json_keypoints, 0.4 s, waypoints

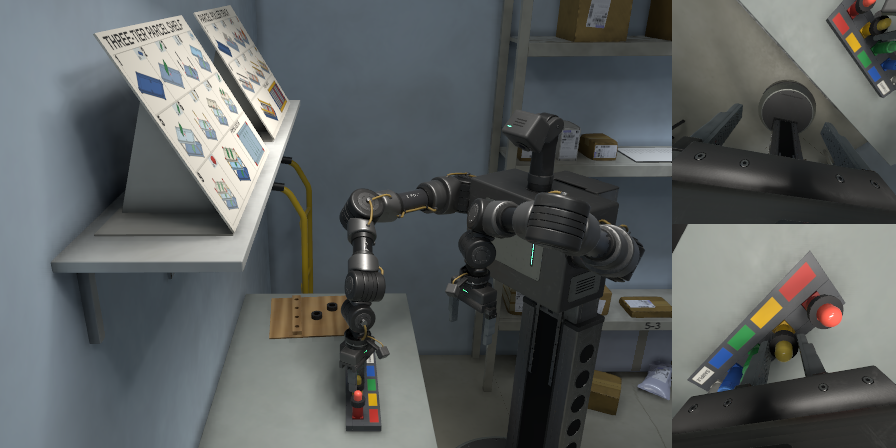R 566 -76 77, 0 0 -100, 87 49 0, 37. L 369 117 286, 0 0 -100, 0 -100 0, 110. Base. Camera 1267 1041 1060, -46 -80 -37, -87 50 -1
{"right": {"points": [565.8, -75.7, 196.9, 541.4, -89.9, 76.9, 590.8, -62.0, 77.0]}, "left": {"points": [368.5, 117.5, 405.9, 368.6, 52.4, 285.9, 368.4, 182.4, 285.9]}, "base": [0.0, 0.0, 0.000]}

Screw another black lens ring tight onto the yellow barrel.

{"right": {"points": [566.2, -75.5, 196.7, 540.8, -73.4, 76.7, 591.6, -78.5, 76.7]}, "left": {"points": [368.5, 117.3, 405.9, 368.6, 52.3, 286.0, 368.5, 182.3, 285.9]}}
